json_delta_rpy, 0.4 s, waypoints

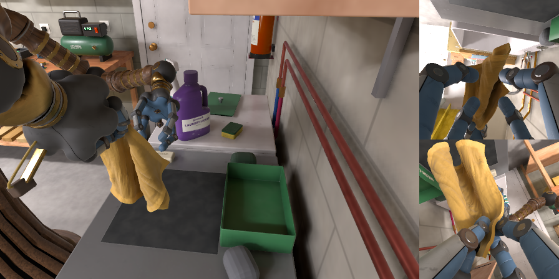R 715 -90 368, -16 76 -63, -47 50 73, 0, tips 0 -11 184, 8 5 176, -6 6 178, -13 -10 182. L 694 118 216, 22 -89 -40, 52 45 -72, 49, tips 0 34 178, 35 0 179, 0 -35 179, -34 0 178. Base. Camera 1006 -459 610, -21 82 -52, 97 25 0

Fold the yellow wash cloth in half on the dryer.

{"right": {"position": {"x": -10.9, "y": -3.2, "z": -2.3}, "rotation": {"roll": -2.1, "pitch": -7.8, "yaw": 5.7}, "thumb": {"thumb_x": 0.0, "thumb_y": 39.3, "thumb_z": -25.5}, "index": {"index_x": -32.7, "index_y": -5.1, "index_z": -26.2}, "middle": {"middle_x": 5.3, "middle_y": -36.9, "middle_z": -30.5}, "ring": {"ring_x": 46.4, "ring_y": 9.9, "ring_z": -36.3}}, "left": {"position": {"x": -14.2, "y": 1.6, "z": -3.1}, "rotation": {"roll": 1.2, "pitch": -2.5, "yaw": -1.4}, "thumb": {"thumb_x": 0.0, "thumb_y": 0.1, "thumb_z": 0.0}, "index": {"index_x": 0.5, "index_y": 0.0, "index_z": 0.0}, "middle": {"middle_x": 0.0, "middle_y": -0.1, "middle_z": 0.0}, "ring": {"ring_x": -0.1, "ring_y": 0.0, "ring_z": 0.0}}, "base": {"forward": -0.2, "left": 0.0, "turn_left": 0.0}}
